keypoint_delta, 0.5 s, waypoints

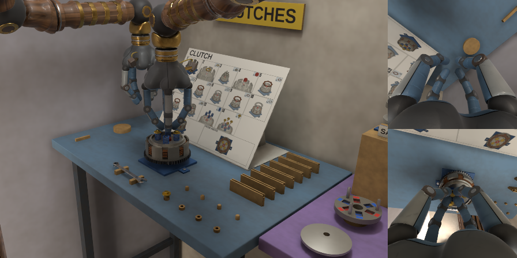R -68 378 1002, 1 100 0, 11 -1 -99, 13, tips 0 -16 179, 16 0 179, 0 16 179, -16 0 179. L -167 374 1233, 0 100 0, -79 0 -62, 26, tips 0 23 179, 23 0 179, 0 -23 179, -23 0 179. Base. Camera 1307, 0 36 93, 100 -1 0

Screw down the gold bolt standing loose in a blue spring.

R500506499524501499475501502t500500500i500500500m500500500r500500500 L500500500496499498503499503t500500500i500500500m500500500r500500500 B500500500
